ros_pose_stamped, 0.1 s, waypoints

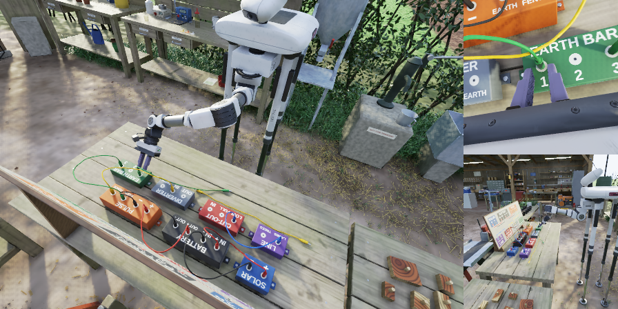R 761 -285 72, 67 1 -74, 0 -100 -1, 22. Base. Camera 1208 311 854, -67 -24 -71, -42 90 9
pose: {position: {x: 0.7612, y: -0.2853, z: 0.0721}, orientation: {x: -0.934, y: 0.005, z: -0.358, w: 0.006}}
gripper: {position: 0.0216}
base: {forward: 0.0000, left: 0.0000, turn_left: 0.000}

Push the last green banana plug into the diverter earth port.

pose: {position: {x: 0.6815, y: -0.2562, z: 0.1021}, orientation: {x: -0.962, y: 0.098, z: -0.249, w: 0.046}}
base: {forward: 0.0002, left: 0.0001, turn_left: 0.000}
